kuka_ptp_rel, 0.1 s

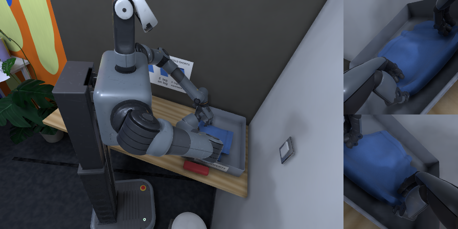R joints 65 8 -107 81 41 -74 131, 455 103 40, -15 6 -99, 91 -39 -17, 34, tips 17 22 123, 26 72 125, 6 72 124, -15 72 121. L joints 39 61 -71 87 73 -31 -5, 557 290 47, -13 9 -99, -77 62 16, 35, tips 17 -21 124, 26 -72 125, 6 -73 125, -15 -72 121. Torso joints 808. Base. Camera 73 -550 954, 21 70 -69, 98 -15 14

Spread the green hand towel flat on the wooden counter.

R: PTP_REL {A1 0.18, A2 0.23, A3 0.20, A4 0.47, A5 0.07, A6 -0.27, A7 0.00}
R: GRIP(33.7)
L: PTP_REL {A1 0.09, A2 0.23, A3 0.10, A4 0.35, A5 -0.04, A6 -0.21, A7 0.19}
L: GRIP(34.4)
